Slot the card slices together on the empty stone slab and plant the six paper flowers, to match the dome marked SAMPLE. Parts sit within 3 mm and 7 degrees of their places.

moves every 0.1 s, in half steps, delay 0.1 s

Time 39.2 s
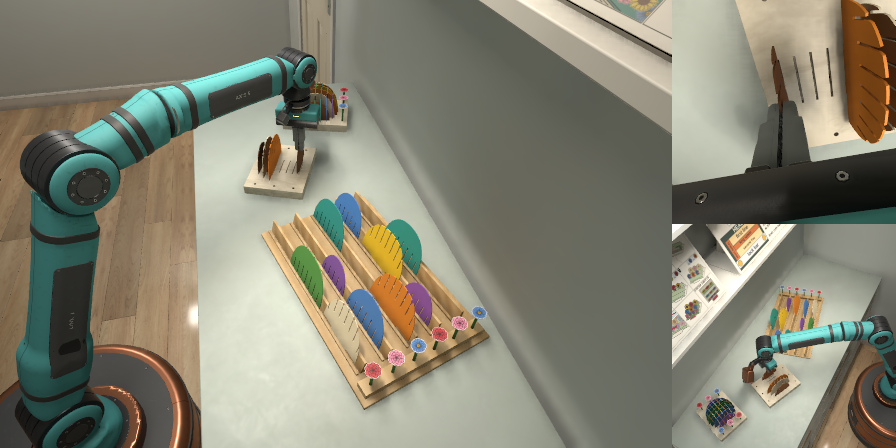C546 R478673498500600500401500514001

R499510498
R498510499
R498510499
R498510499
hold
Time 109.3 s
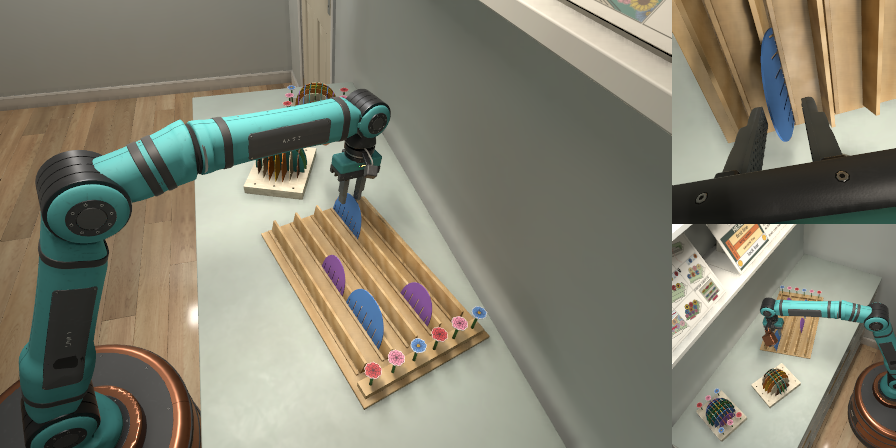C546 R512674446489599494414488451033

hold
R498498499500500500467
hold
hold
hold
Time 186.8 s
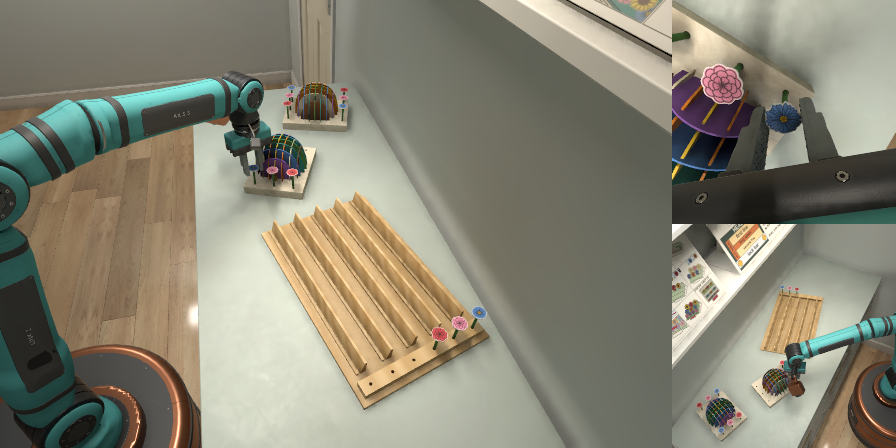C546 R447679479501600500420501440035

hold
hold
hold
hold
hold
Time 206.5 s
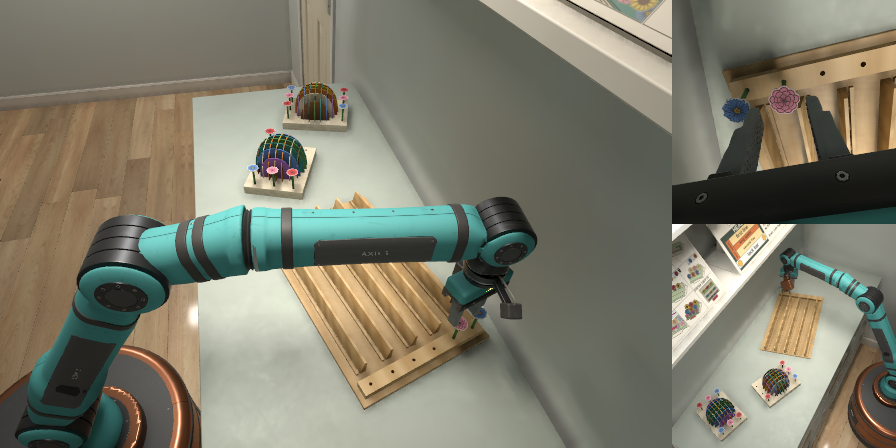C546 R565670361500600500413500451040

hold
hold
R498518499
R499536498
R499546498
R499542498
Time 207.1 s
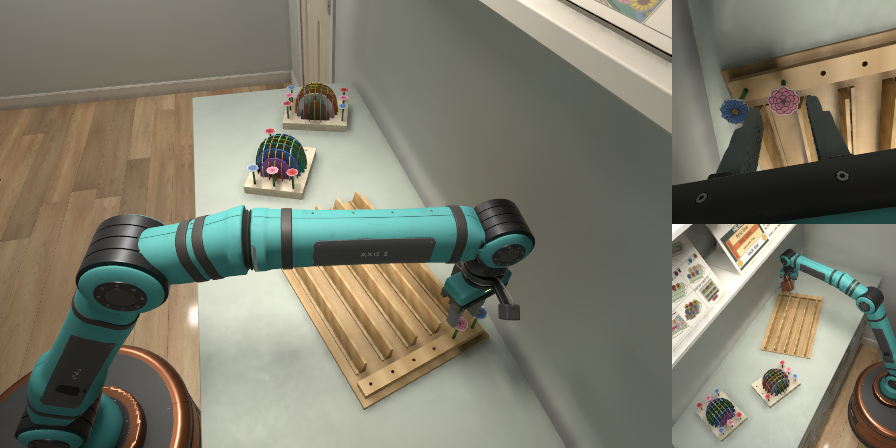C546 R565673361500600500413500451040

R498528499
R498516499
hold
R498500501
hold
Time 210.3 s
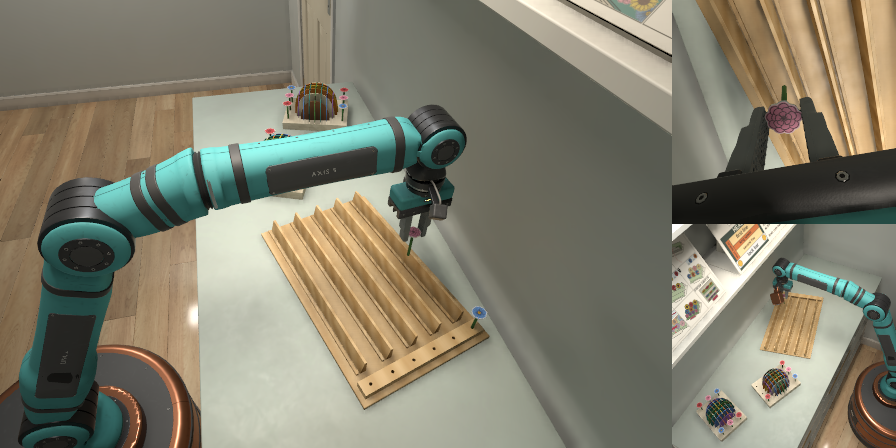C546 R541654400500600499406500465030

R421492624502516499500
R421490624502516499500
R421492624502514501500
R421492624502514501500
R421492624501514502500
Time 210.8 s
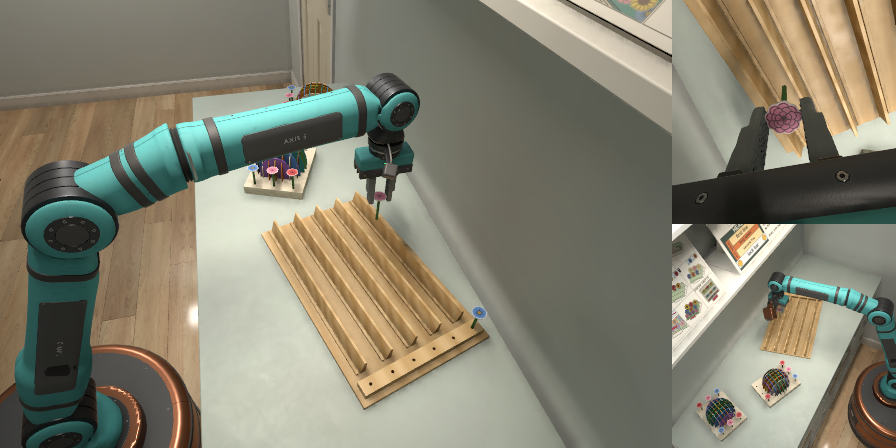C546 R526652426500600499403500475030

R421490624500516500500
R421490624500516500500
R423492624502516499500
R423492624502516499500
R423492624502516499500
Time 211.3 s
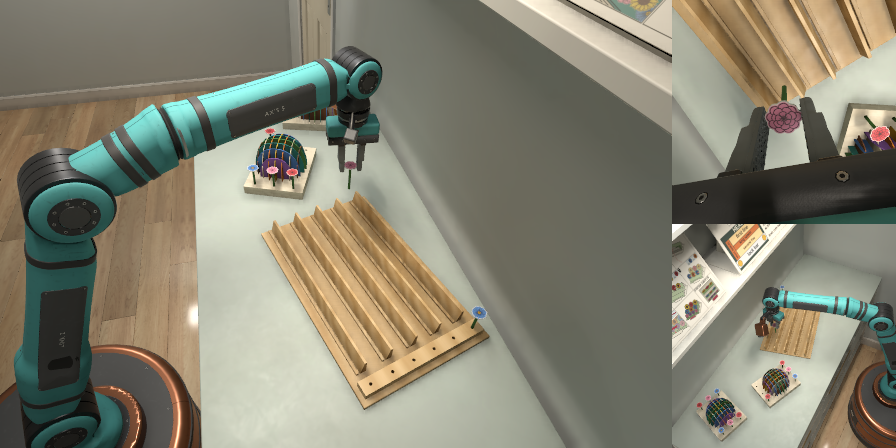C546 R510651451500600499401500486030

R421492624502516499500
R421492624502514501500
R421492624502514501500
R421492624502514501500
R421492624500514500500
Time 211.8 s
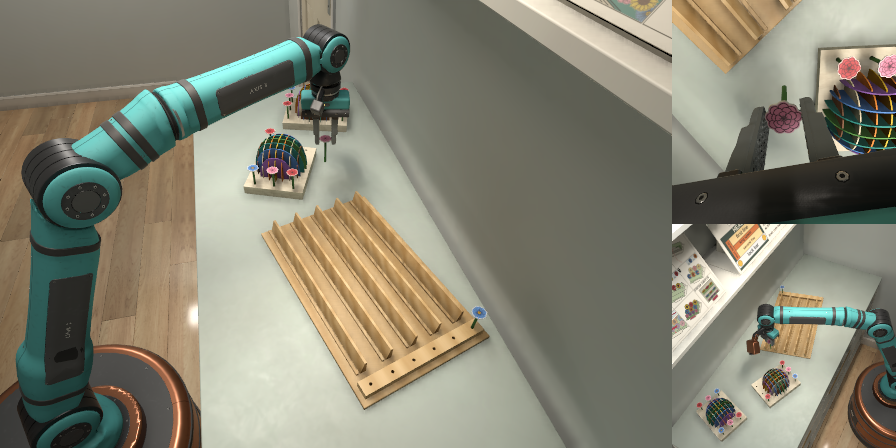C546 R495650476500600500400500497030

R421494624500514500500
R421498624500514500500
R422504622502514499500
R422516620502514499500
R427534614502512499500
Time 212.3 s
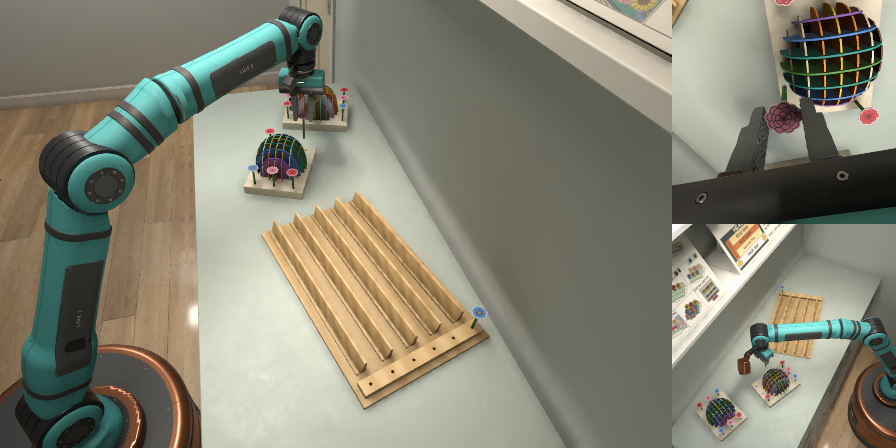C546 R480650502500600499400500507030

R433556606502512501500
R448576580
R466588550
R483578521
R491556506500500500500
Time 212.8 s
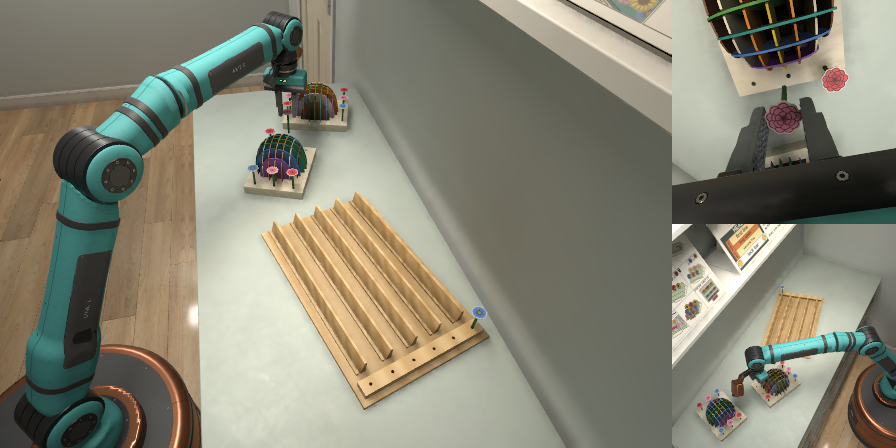C546 R468662522500600500401500514030

R496530499
hold
hold
hold
hold
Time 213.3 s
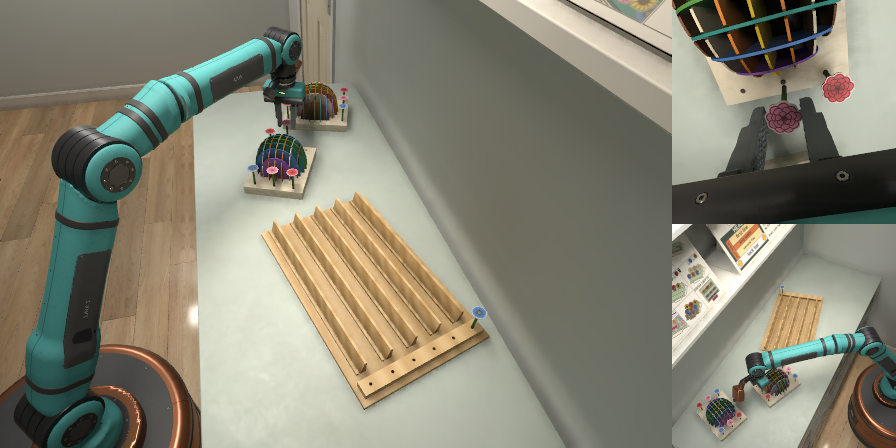C546 R467670522500600500401500514030

hold
hold
R499496496
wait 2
R499506498
R501516498
R501524498
R499522498
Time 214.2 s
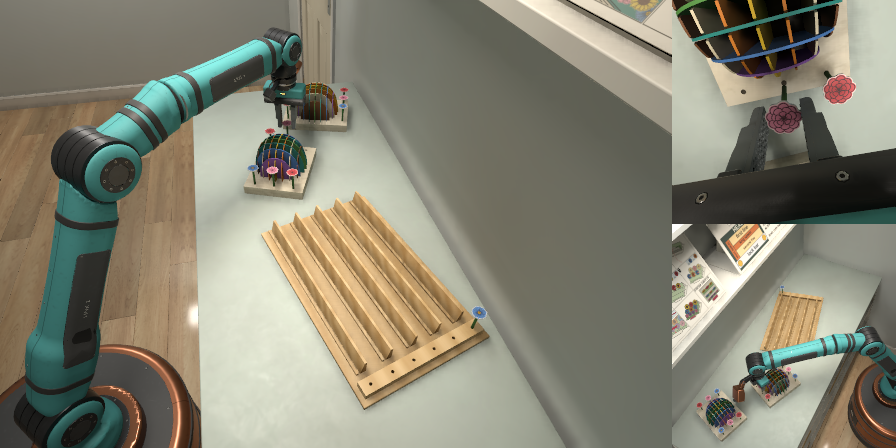C546 R467671522500600500401500514030

R498518499
R498514499
R498514499
R499514498
R499518498
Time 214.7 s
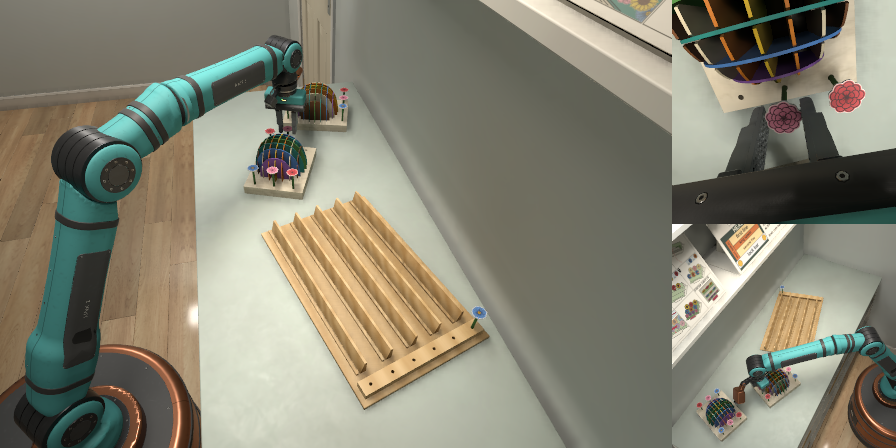C546 R467675522500600500401500514030

R499518498
R497514497
hold
hold
hold
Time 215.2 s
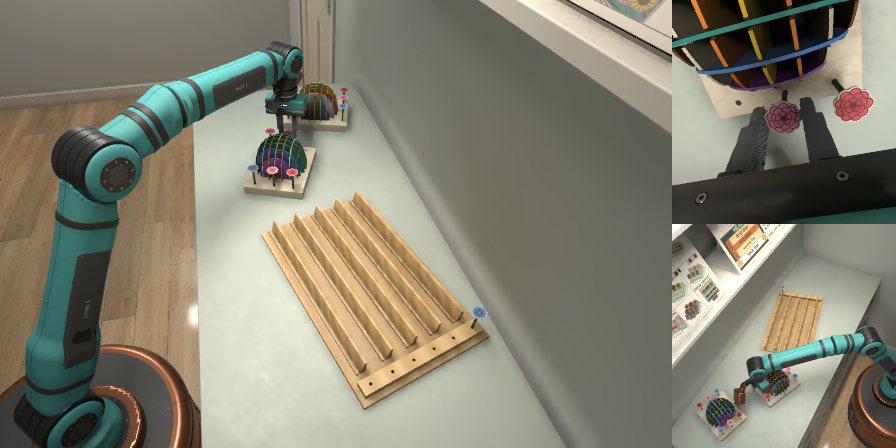C546 R467679522500600500401500514030

hold
R499498498500500500507
hold
hold
hold
R498496499
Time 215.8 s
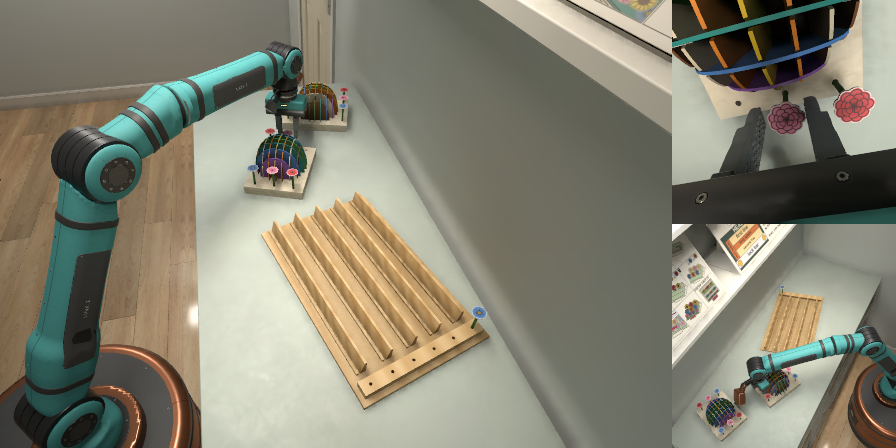C546 R468679522500600499401500514037

hold
hold
hold
R498480499
R499460496
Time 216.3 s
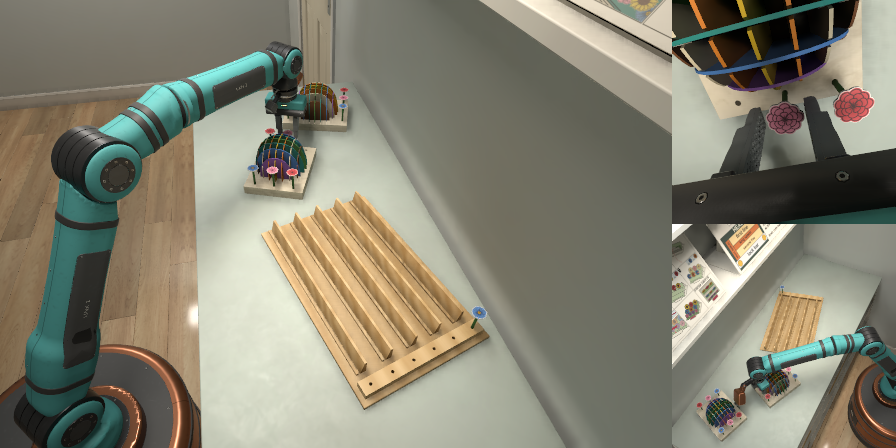C546 R467679522500600499401500514037

R502424493
R509400481500498500500
R530400455500494500500
R550416423500492500503
R570446395500488500500
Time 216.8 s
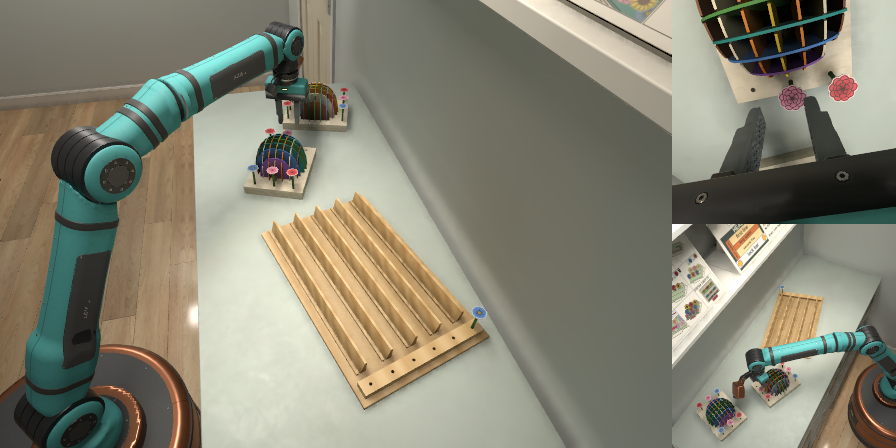C546 R470664519500600500401500512038

R580468380500488500500
R584486377500486500500
R585494374500486500500
R585498374500486500500
R585498374500486500500
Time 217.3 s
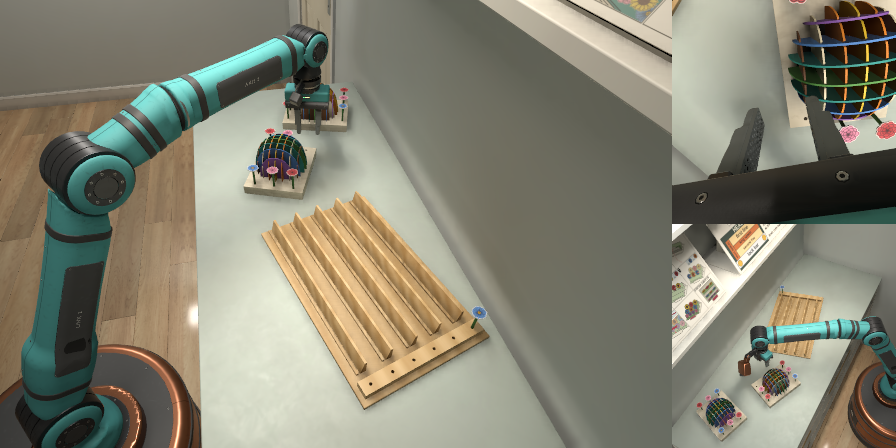C546 R486659496500600500400500503040

R583496375499486498500
R583498375499484498500
R583496375499484498500
R585498374500484500500
R585500374498484501500
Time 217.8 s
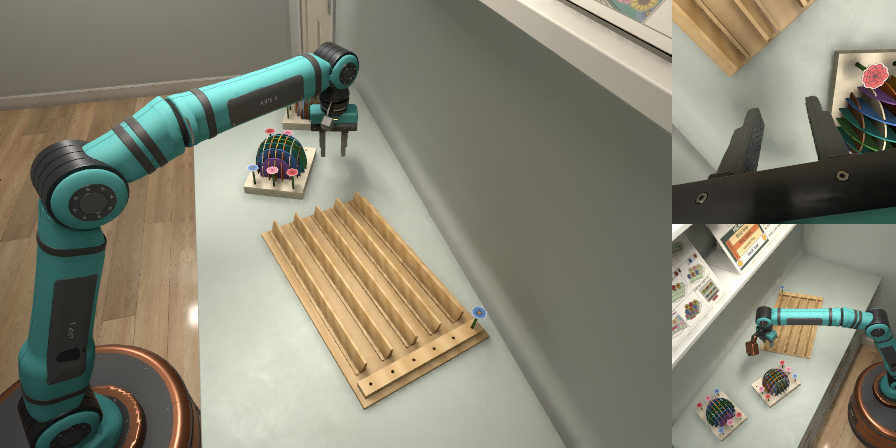C546 R503659471500600500400500493040

R585498374498484501500
R585498374498484499500
R585496374499484498500
R585498374499484498500
R585498374500484500500
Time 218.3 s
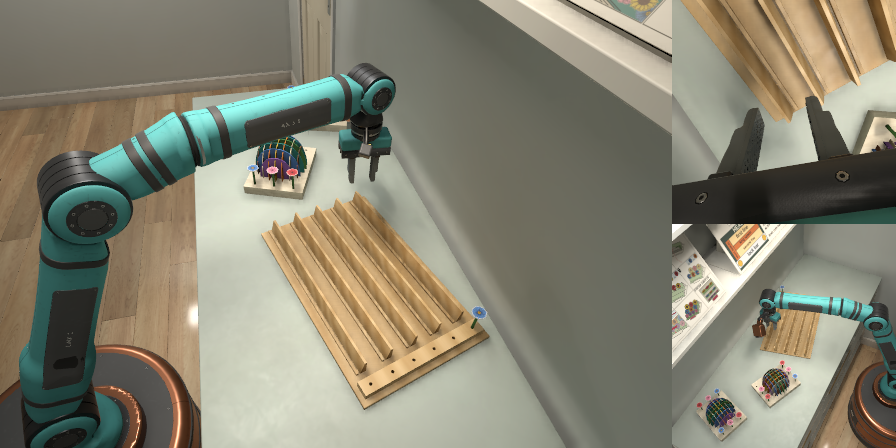C546 R521660446500600500402500481040

R583498375500486500500
R585498374500486500500
R583498375499486498500
R585498374499484498500
R583498375498484499500
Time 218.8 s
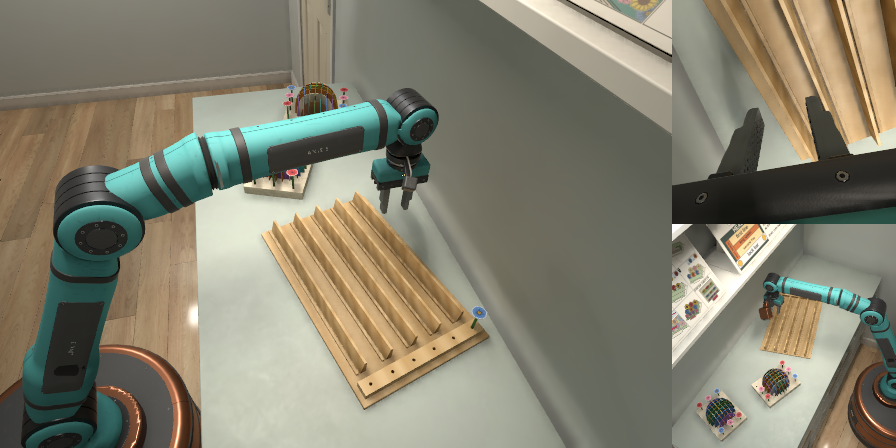C546 R538660421500600501404500471040

R585500374498484499500
R585498374498484499500
R583498375500486500500
R585498374500486500500
R585500374500486500500
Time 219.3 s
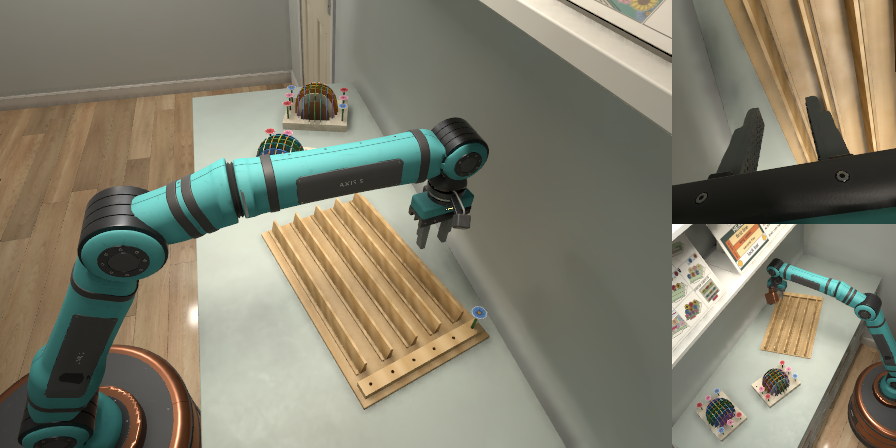C546 R555660396500600500408500460040

R585506374498486499500
R582514377498488499500
R573530392498490499500
R559546410500492500500
R538550440500494500500
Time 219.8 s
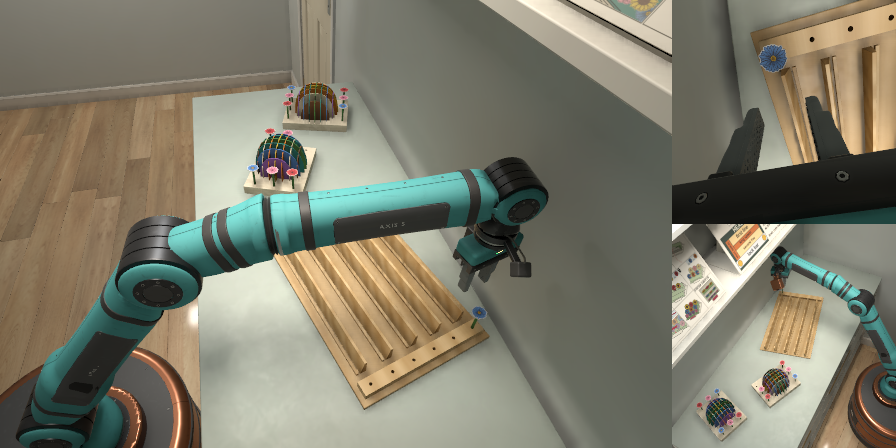C546 R572663373500600500412500452040

R520542466
R505524488
R499510498
hold
hold
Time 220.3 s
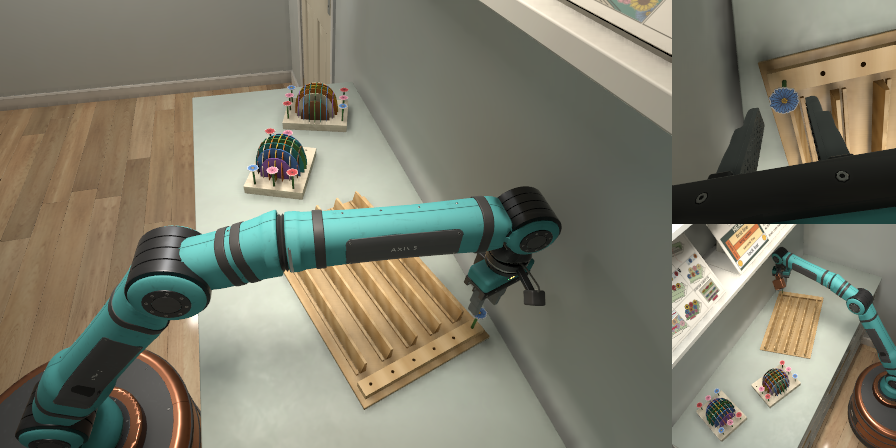C546 R576670367500600500413500451040

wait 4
R498498501
hold
hold
R496518501
R496536501
R496548501
R498542499
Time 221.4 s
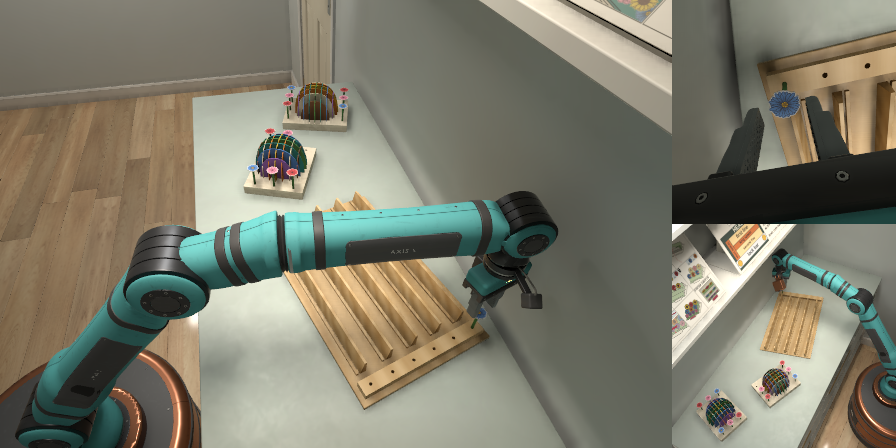C546 R576674367500600500413500451040

R498528499
R498516499
hold
hold
hold
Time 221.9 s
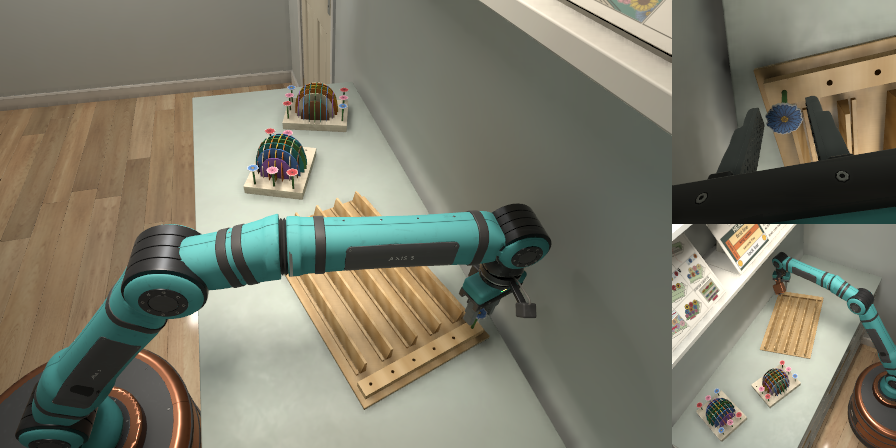C546 R576679367500600500413500451040

R498496501500500500497
R498496501500500500496
hold
R498498499500500500497
hold
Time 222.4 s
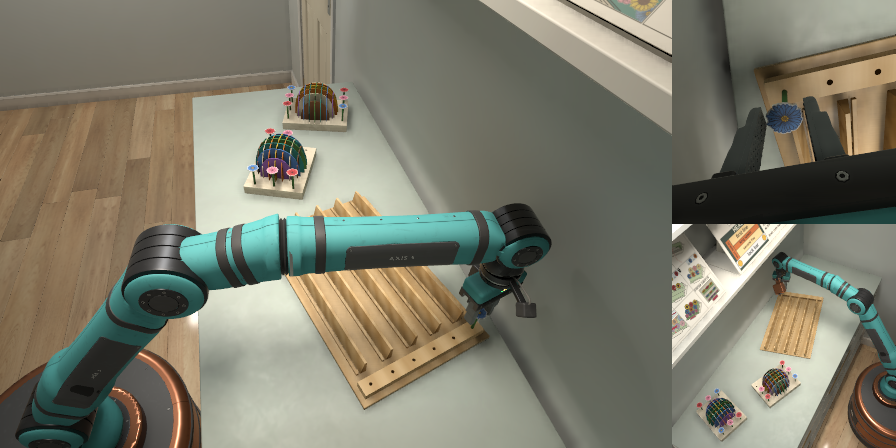C546 R576679367500600500413500451033

R498498499500500500497
hold
R498496501500500500497
hold
hold
R498498501500500500496
R498498501499500498509
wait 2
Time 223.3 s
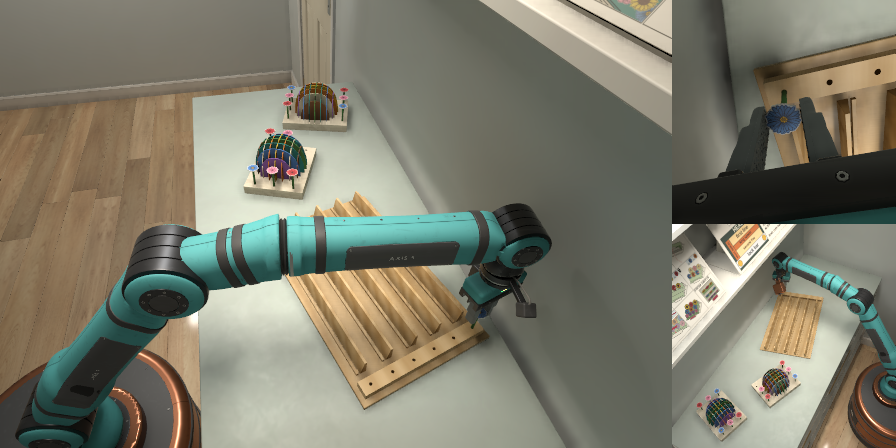C546 R576679367500600500413500451029

hold
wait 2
R498480499
R498460501
R494424508
R485398521500502500500
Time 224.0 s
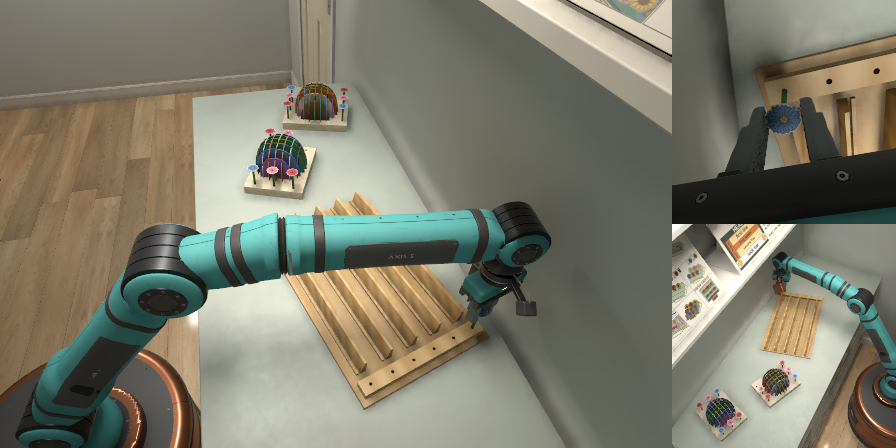C546 R576677367500600500413500451030

R468394550500506500500
R448406578500510500500
R432432605500514500500
R424454619500514500500
R419476627501514502500
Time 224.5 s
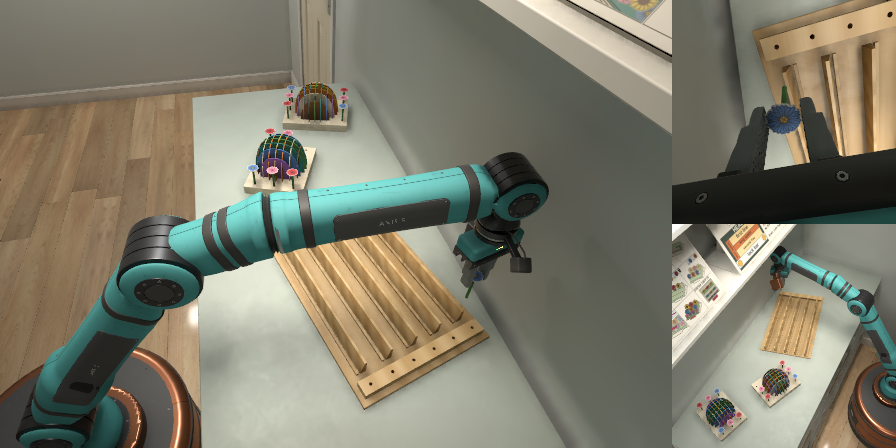C546 R569659378500600500411500455030

R418486629502514501500
R418496629502516501500
R416498628502516499500
R416500628500516500500
R417500627502516499500
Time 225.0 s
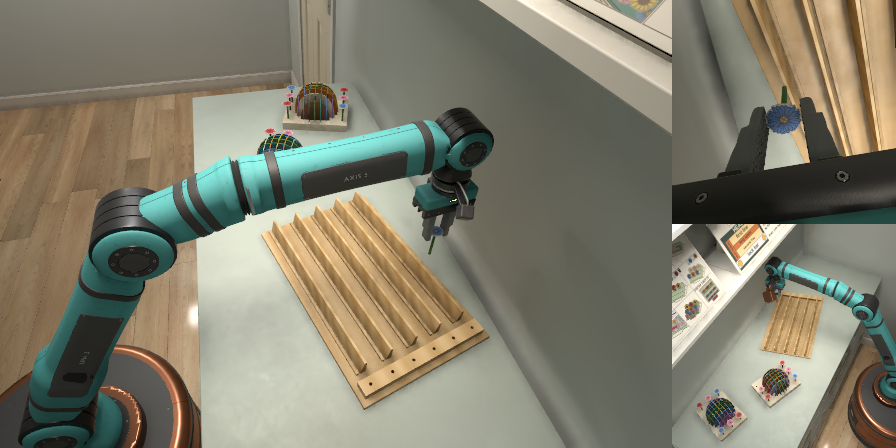C546 R554657403500600500406500465030

R417502627502516499500
R417502627502516499500
R417500627502516499500
R418500629500516500500
R417500627502518501500
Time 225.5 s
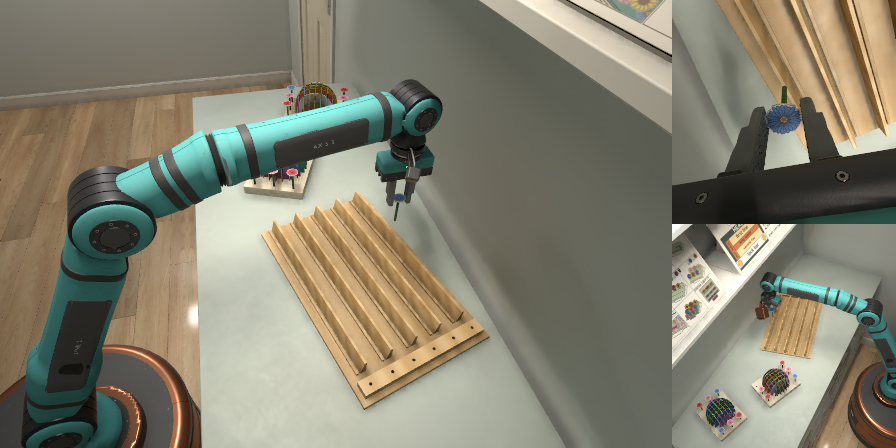C546 R537658429500600499403500475030

R416500628502518501500
R417500627502516501500
R417500627502516499500
R418502629500516500500
R417502627500516500500
